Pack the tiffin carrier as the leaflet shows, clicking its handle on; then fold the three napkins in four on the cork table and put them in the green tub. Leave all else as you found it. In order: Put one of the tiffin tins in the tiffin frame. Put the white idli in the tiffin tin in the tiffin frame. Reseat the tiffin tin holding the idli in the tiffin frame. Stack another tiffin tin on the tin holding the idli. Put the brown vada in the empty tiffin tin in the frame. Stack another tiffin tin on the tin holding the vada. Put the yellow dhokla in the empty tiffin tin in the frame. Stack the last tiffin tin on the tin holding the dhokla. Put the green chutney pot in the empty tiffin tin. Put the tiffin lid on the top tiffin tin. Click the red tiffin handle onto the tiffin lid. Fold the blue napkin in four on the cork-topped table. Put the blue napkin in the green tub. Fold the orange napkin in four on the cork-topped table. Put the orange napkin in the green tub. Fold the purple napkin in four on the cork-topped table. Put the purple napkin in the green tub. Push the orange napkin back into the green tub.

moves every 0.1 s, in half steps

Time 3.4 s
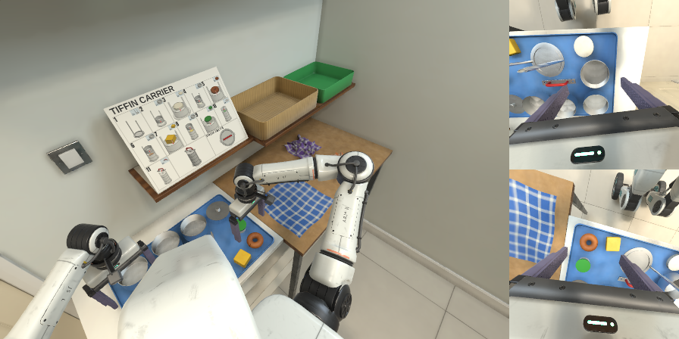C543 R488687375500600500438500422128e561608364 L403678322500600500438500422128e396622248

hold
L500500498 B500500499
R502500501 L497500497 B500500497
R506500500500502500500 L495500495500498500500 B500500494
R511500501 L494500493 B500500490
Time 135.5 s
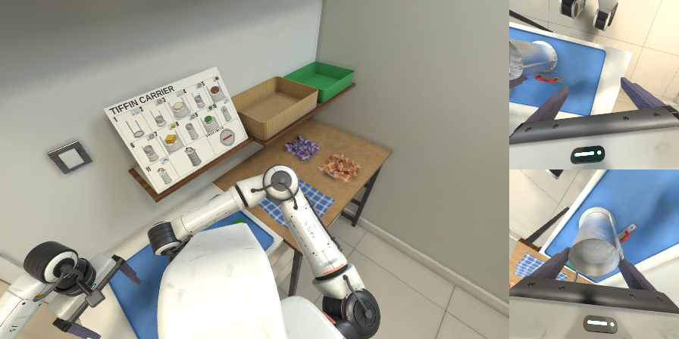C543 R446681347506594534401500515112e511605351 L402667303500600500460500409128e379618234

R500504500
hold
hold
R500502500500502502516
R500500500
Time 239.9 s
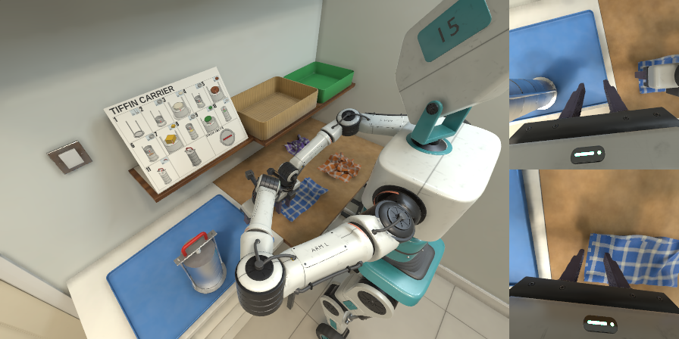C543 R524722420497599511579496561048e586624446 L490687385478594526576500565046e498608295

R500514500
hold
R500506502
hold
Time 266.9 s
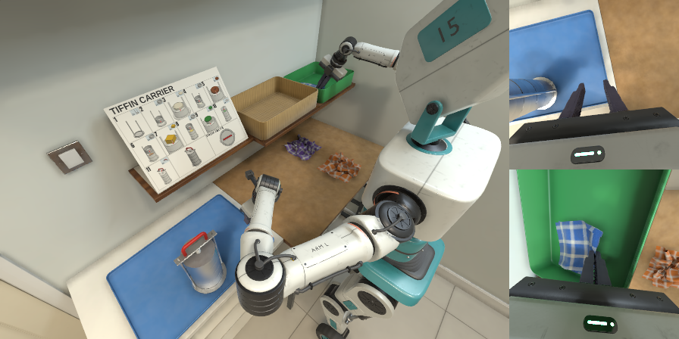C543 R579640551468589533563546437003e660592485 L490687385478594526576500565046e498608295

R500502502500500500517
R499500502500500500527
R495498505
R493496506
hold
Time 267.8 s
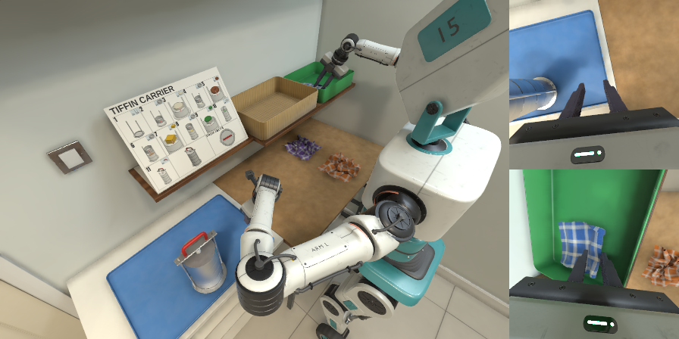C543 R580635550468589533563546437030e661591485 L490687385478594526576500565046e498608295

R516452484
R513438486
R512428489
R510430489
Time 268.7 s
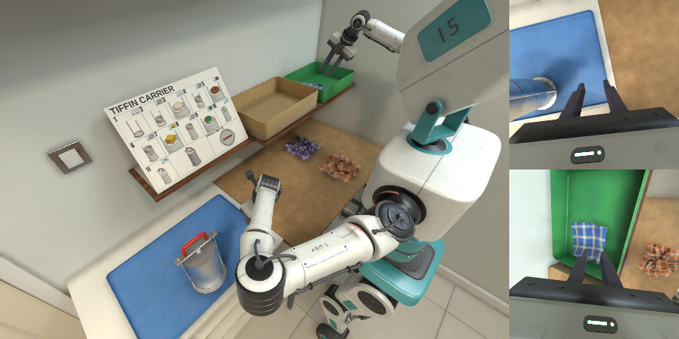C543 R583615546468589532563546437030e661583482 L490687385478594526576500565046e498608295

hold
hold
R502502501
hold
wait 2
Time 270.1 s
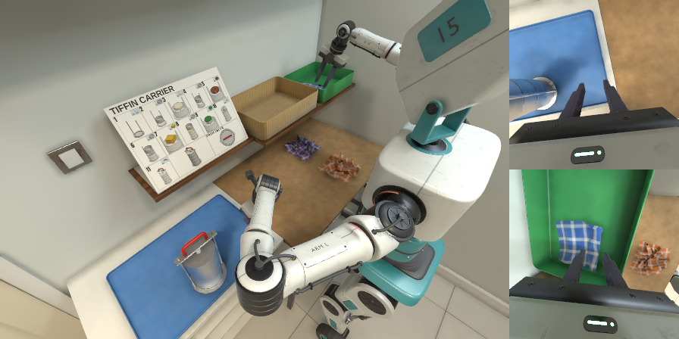C543 R581630548479595522567530432042e647586483 L490687385478594526576500565046e498608295

R494546508
R495540505
R499528502
R498518500
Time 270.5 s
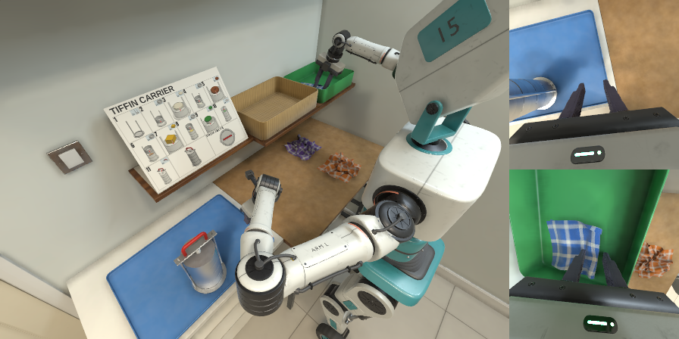C543 R580639549479596521567529432042e647590484 L490687385478594526576500565046e498608295

hold
hold
R500502500500500500494
R498502500
hold
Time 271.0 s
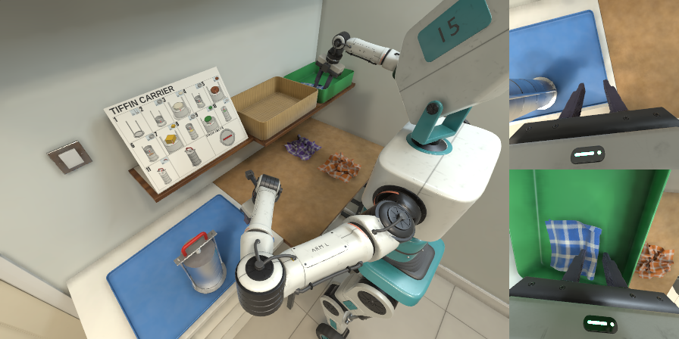C543 R580640549480596521567529432039e647590484 L490687385478594526576500565046e498608295

hold
R499500502500500500494
hold
R497500503500500500494
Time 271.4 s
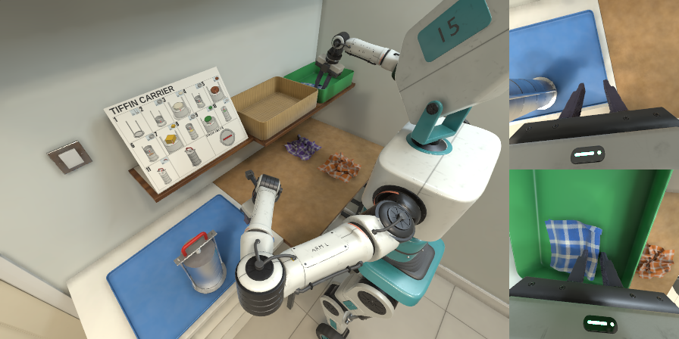C543 R579640549480596520567529432030e646591484 L490687385478594526576500565046e498608295

R495500505
R495502505500500500494
R497502505
R495502505500500500494
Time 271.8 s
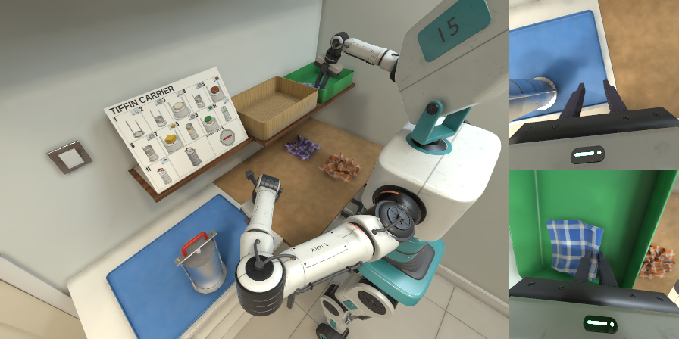C543 R579640551480596520567529432018e644591484 L490687385478594526576500565046e498608295

R495502503
R495502505500500500496
R495502505
R495502505502500500497
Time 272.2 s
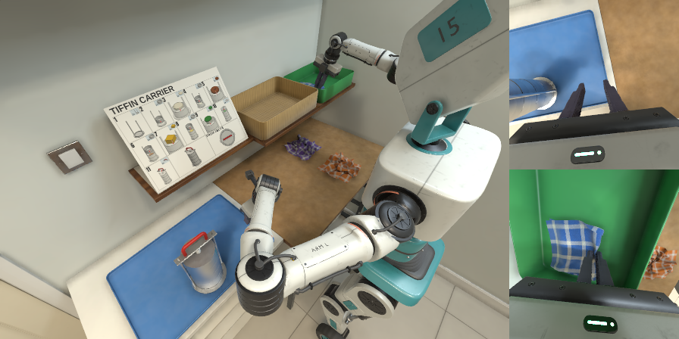C543 R577641552480596520567529432009e641591484 L490687385478594526576500565046e498608295

R495502503
R499502502
hold
R500500502500500502497
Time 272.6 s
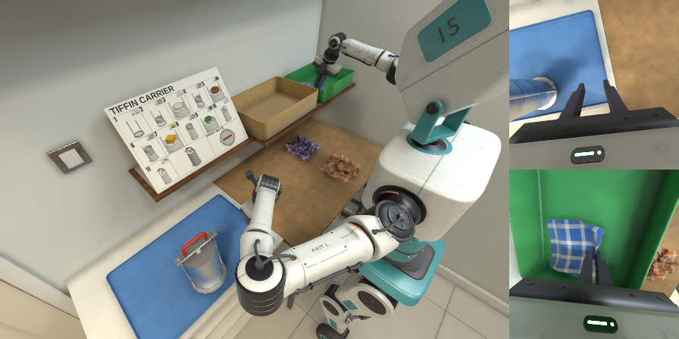C543 R577641552480596521568529432007e641592484 L490687385478594526576500565046e498608295

R500500500500500500504
R502506500498500499504
hold
hold
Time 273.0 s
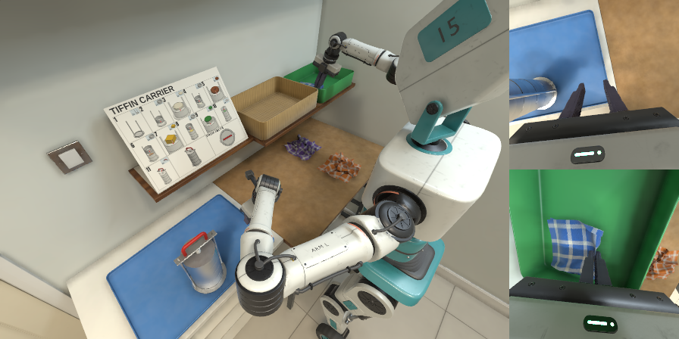C543 R577641552479596521567529432004e641592484 L490687385478594526576500565046e498608295

hold
hold
hold
R499494504502502501500
R494482510505502505500
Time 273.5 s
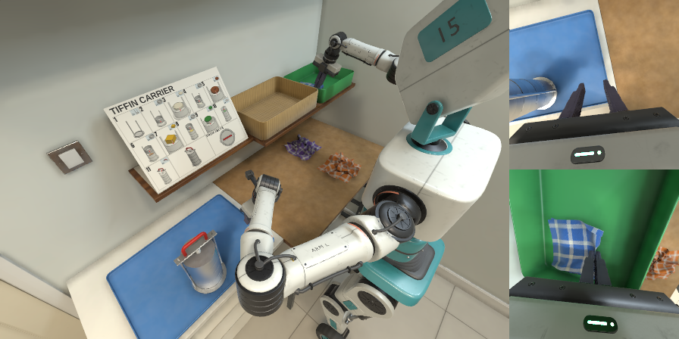C543 R576640552479595522567531432003e641591484 L490687385478594526576500565046e498608295

R491468513508500508500
R485450516511500512504
R484432518514500515500
R486418520519500520500
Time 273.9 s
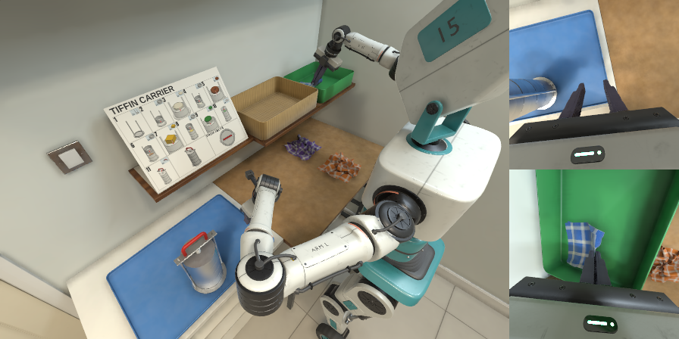C543 R574629556471591529564541435003e643588483 L490687385478594526576500565046e498608295

R496412517522500521500
R503408512522500521500
R510412506522498521500
R514422499521494517500e561484495
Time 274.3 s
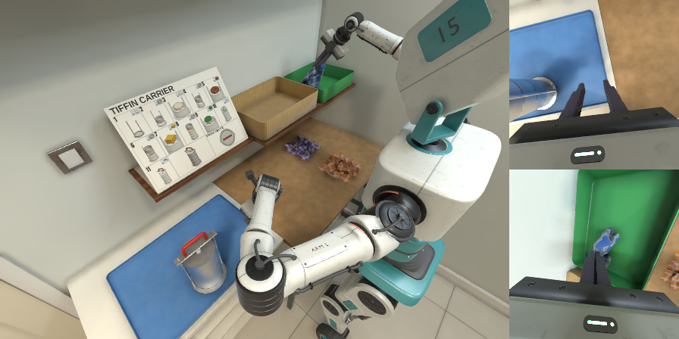C543 R574609559457579544556561444003e655584482 L490687385478594526576500565046e498608295

R524438490515486502500
R533454482512480489500
R535466477510476483500
R539470474510476481500
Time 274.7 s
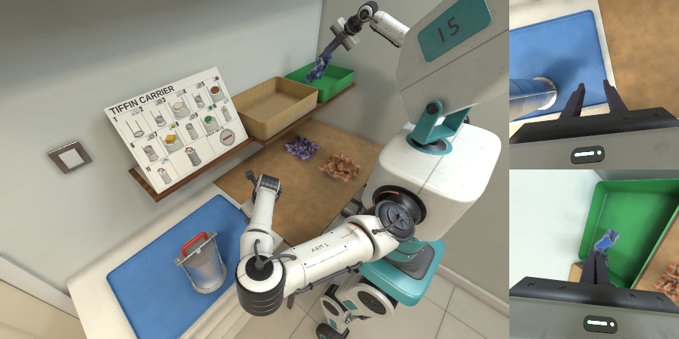C543 R580598555454576546565564459003e663581480 L490687385478594526576500565046e498608295

R541470473508476482500
R541470473508476482500
R539472476510476481500
R536474479510476481500
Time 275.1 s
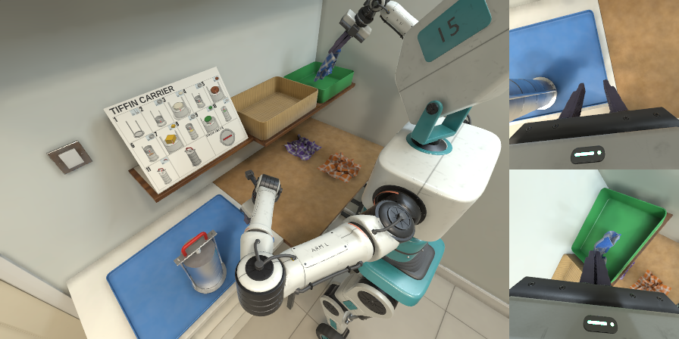C543 R589591549457579543580556477003e667578478 L490687385478594526576500565046e498608295

R531480484508476482500
R524486488508474484500
R518492491509474485500
R517496496509474485500
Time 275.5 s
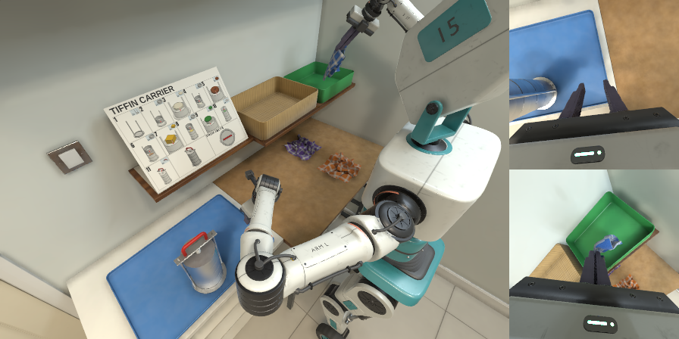C543 R595588546459582540589546498003e668577477 L490687385478594526576500565046e498608295

R516498496509474485500
R512498497509474485500
R514498497509474485500
R514498497511474485500
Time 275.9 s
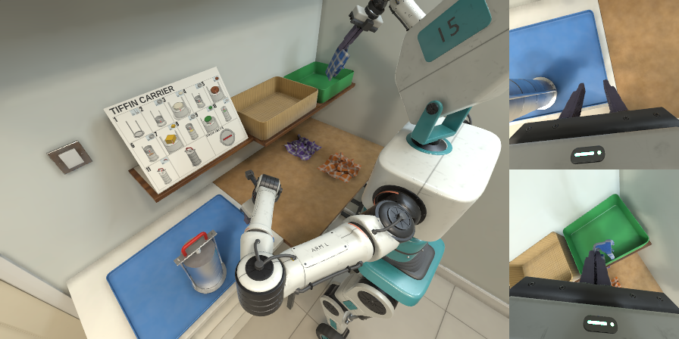C543 R598587545460584537592535519003e668576477 L490687385478594526576500565046e498608295

R516498496511474485500
R516498496509474485500
R516498496509474485500
R514498497509474485500
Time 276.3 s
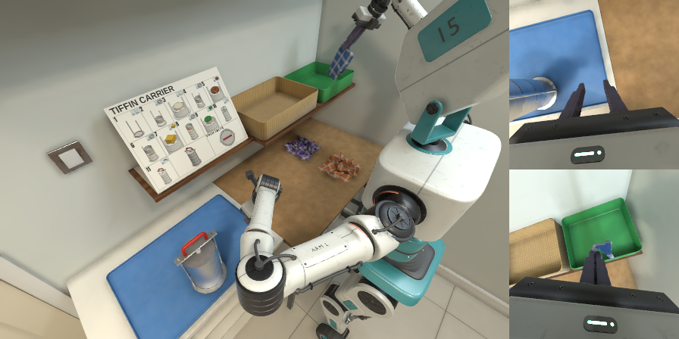C543 R602587544462585536589523540003e668576477 L490687385478594526576500565046e498608295

R514496497509474485500
R514496497509474485500
R508498498
R502500500501496498500
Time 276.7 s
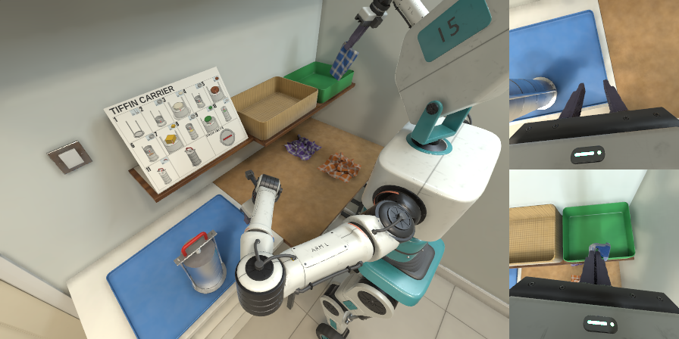C543 R604586544464587535583512555003e667575477 L490687385478594526576500565046e498608295

hold
hold
hold
hold
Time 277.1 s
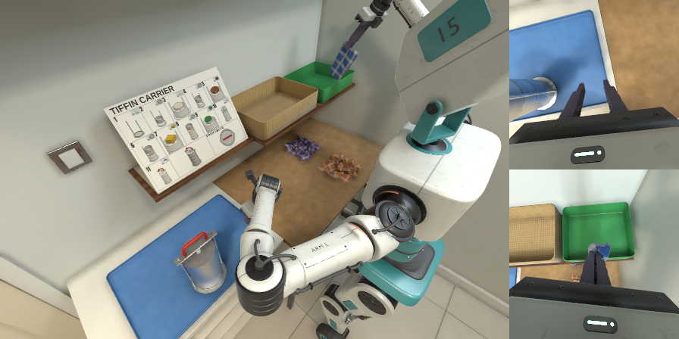C543 R605586544464587534582512555003e667575477 L490687385478594526576500565046e498608295

hold
R508498498504488493500
R514496497507476488500
R514496499509474487500
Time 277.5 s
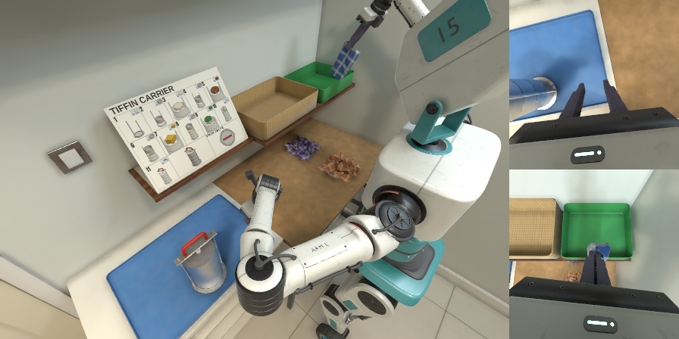C543 R606586543465588534577506563003e667575476 L490687385478594526576500565046e498608295

R513498501511474487500
R510500508513474486500
R509500512516474488500e509498496
R507500513516474490500
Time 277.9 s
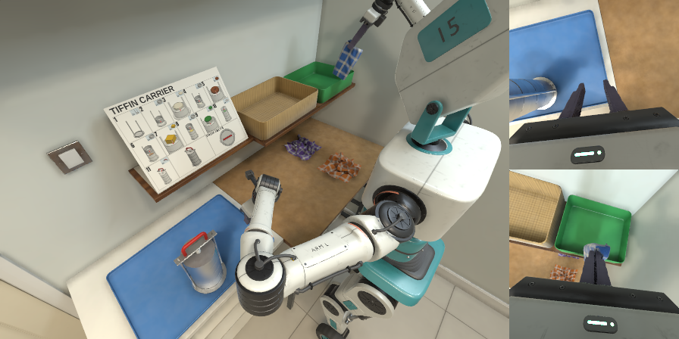C543 R608586545467587536563492577003e668574476 L490687385478594526576500565046e498608295

R507500513516476490500
R506500515516476490500
R506500515516474490500
R505500513516474490500
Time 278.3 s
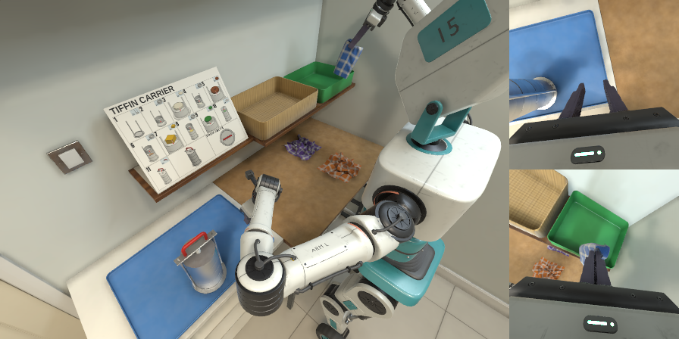C543 R610586548467585540546478586003e670575476 L490687385478594526576500565046e498608295

R505500513516476490500
R506500515516476492500
R506500515516474492500
R507500513514474490500
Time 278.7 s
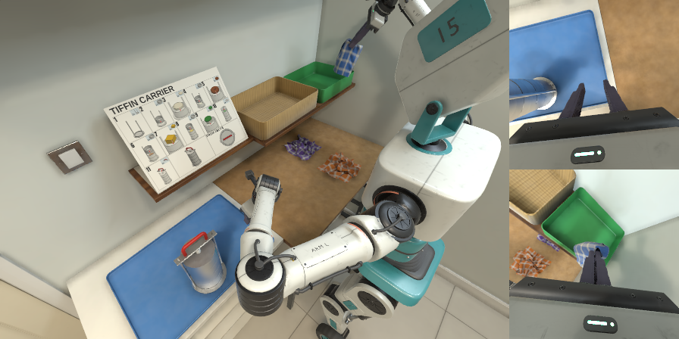C543 R611586551464583544526464589003e673577477 L490687385478594526576500565046e498608295

R505500513516474490500
R505500513516476490500
R505500513516476490500
R504500516516474490500
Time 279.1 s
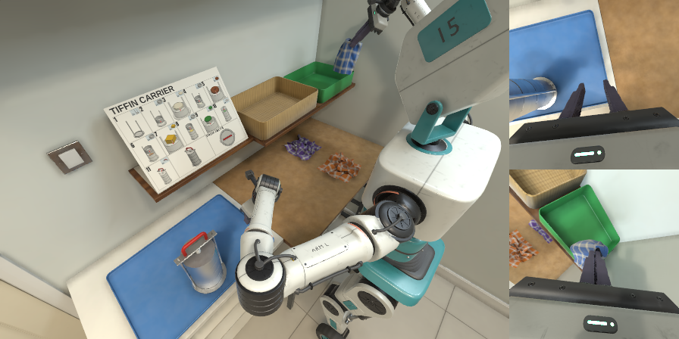C543 R612586554462580547505452587003e675579477 L490687385478594526576500565046e498608295

R502502516516476490500
R499504519518478491500
R493504522523478492500
R492504525523478494500
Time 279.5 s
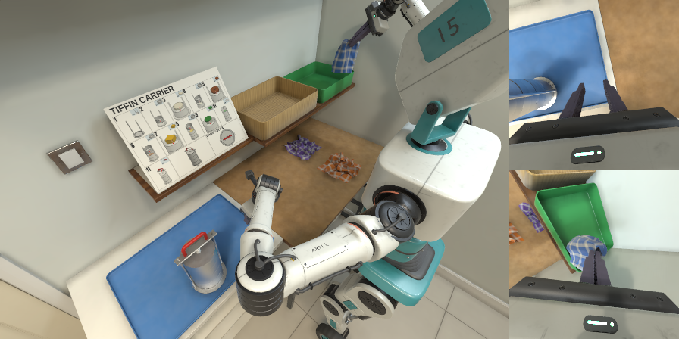C543 R612587558459576551486440579003e677582478 L490687385478594526576500565046e498608295

R492504527523480494500
R492504525523480494500
R492504525523480494500
R493502522521480495500
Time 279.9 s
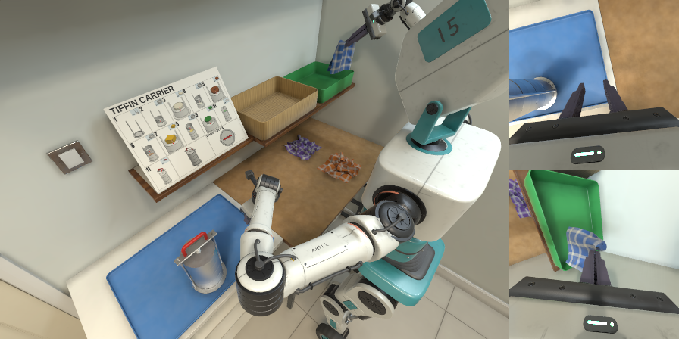C543 R610587564454568557472428563003e680586478 L490687385478594526576500565046e498608295

R493504520519482493500
R494504518517484494500
R495502514514488497500
R496500509508492498500
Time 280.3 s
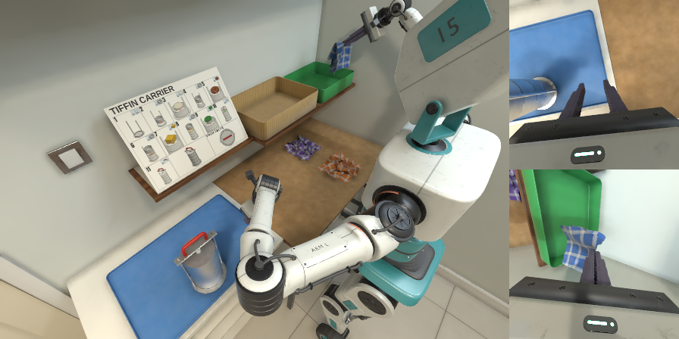C543 R609588568450563560462422550003e681589479 L490687385478594526576500565046e498608295

R497500505506494499500
R499500502
hold
hold
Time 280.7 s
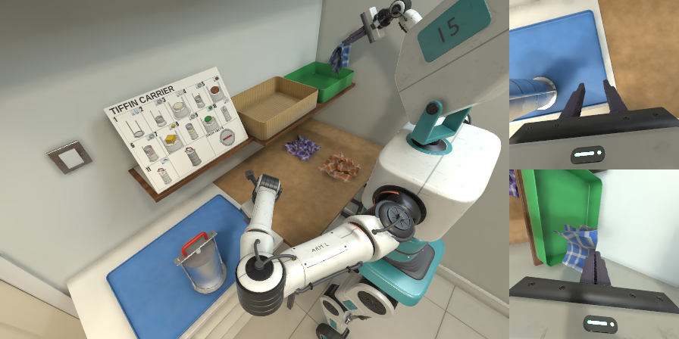C543 R609588569448561560460421546003e682589479 L490687385478594526576500565046e498608295

hold
hold
hold
hold
